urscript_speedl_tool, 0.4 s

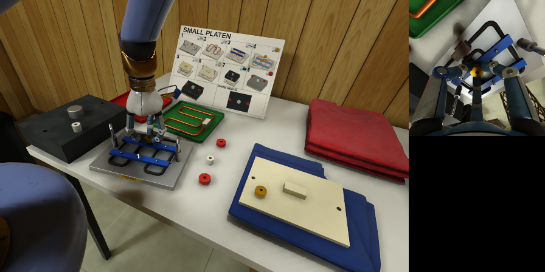R -132 360 466, 0 100 0, 5 0 -100, 19, tips 0 -17 146, 15 9 146, -15 9 146. Camera 416, 4 60 80, 100 -7 0

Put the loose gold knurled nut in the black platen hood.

speedl(in_tool([0.000, -0.001, -0.004, 0.00, 0.00, 0.00]), a=5)
rq_move(248)
set_thumb([0.000, -0.011, 0.006])
set_index([0.014, 0.007, 0.010])
set_middle([-0.014, 0.006, 0.010])
